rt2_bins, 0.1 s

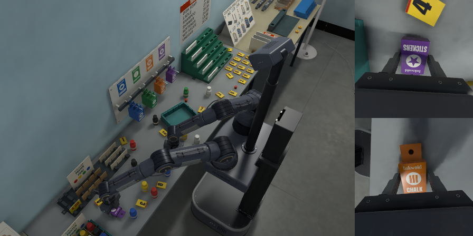R 340 238 20, 0 0 -100, 91 40 0, 64. L 415 696 19, 0 0 -100, 12 -99 0, 64. Base. Camera -203 1014 1533, 35 -53 -77, -83 -56 0

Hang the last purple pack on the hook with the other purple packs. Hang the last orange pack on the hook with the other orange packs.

0 128 128 127 128 128 128 106 128 128 127 128 128 128 107 128 128 128
